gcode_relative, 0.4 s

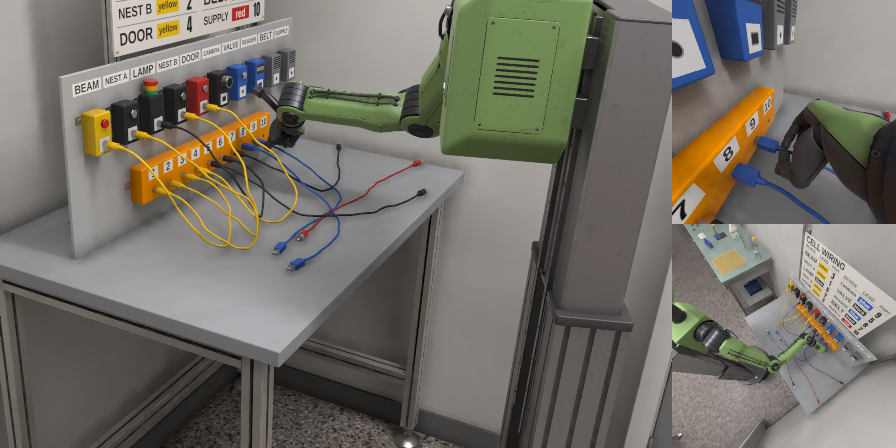R 486 -630 72, 47 -19 -86, -31 -95 4, 0, tips 17 36 106, 19 52 108, 7 44 72, -10 41 65. Base. Camera 200 1167 676, 6 -92 -40, -99 -9 6

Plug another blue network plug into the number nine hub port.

G91 G1 X6.0 Y-1.3 Z1.9 A0.5 B-0.7 C0.5 S0.0
M100 (thumb) -0.3 1.3 -0.7
M100 (index) -0.2 -1.7 -0.9
M100 (middle) 0.1 0.1 -2.3
M100 (ring) 0.0 0.0 -2.1
M100 (base) -0.2 0.0 -0.1
